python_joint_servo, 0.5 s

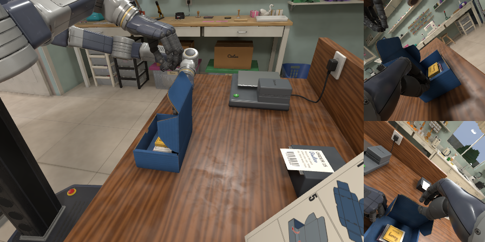R joints 11 101 -80 87 49 -93 80, 569 6 273, 24 -3 -97, 96 -12 25, 7, tips 15 36 125, 21 58 126, 4 58 125, -13 58 122, -27 59 110. L joints 28 69 -76 39 133 -85 -97, 567 92 75, -6 -48 -87, 12 86 -49, 0, tips 14 -40 124, 21 -50 125, 4 -50 125, -13 -51 122, -26 -53 108. Torso joints 484. Base. Camera 649 -550 448, -9 84 -54, 100 7 -4
right.servo_j([0.189, 1.758, -1.399, 1.526, 0.862, -1.617, 1.388])
right.gripper.move(0.007)
right.move_thumb(0.015, 0.036, 0.125)
right.move_index(0.021, 0.058, 0.126)
right.move_middle(0.004, 0.058, 0.125)
right.move_ring(-0.013, 0.058, 0.122)
right.move_little(-0.027, 0.059, 0.110)
left.servo_j([0.484, 1.211, -1.332, 0.675, 2.325, -1.482, -1.686])
left.gripper.move(0.000)
left.move_thumb(0.014, -0.040, 0.124)
left.move_index(0.021, -0.050, 0.125)
left.move_middle(0.004, -0.050, 0.125)
left.move_ring(-0.013, -0.051, 0.122)
left.move_little(-0.026, -0.053, 0.108)
torso.move(0.484)
base.move(0.000, 0.000, 0.000)

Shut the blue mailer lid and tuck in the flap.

right.servo_j([0.214, 1.775, -1.436, 1.597, 0.821, -1.619, 1.457])
right.gripper.move(0.000)
right.move_thumb(0.016, 0.049, 0.122)
right.move_index(0.021, 0.047, 0.124)
right.move_middle(0.004, 0.051, 0.124)
right.move_ring(-0.013, 0.051, 0.122)
right.move_little(-0.027, 0.053, 0.110)
left.servo_j([0.475, 1.202, -1.339, 0.663, 2.312, -1.476, -1.697])
left.move_thumb(0.015, -0.044, 0.123)
left.move_index(0.020, -0.048, 0.125)
left.move_middle(0.004, -0.049, 0.124)
left.move_little(-0.025, -0.053, 0.107)
torso.move(0.481)
